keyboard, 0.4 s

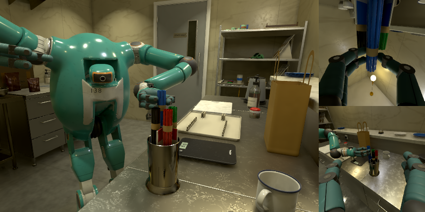R -265 -1 435, 96 15 24, 25 1 -97, 126, tips 0 -75 146, 12 74 147, -12 74 147. L 6 114 535, 30 -2 -95, 95 1 30, 19, tips 0 18 145, 12 -18 146, -12 -18 146. Base. Camera 350, 0 23 97, 100 -1 0

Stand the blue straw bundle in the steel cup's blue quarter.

L> f32 s5 i2 x15
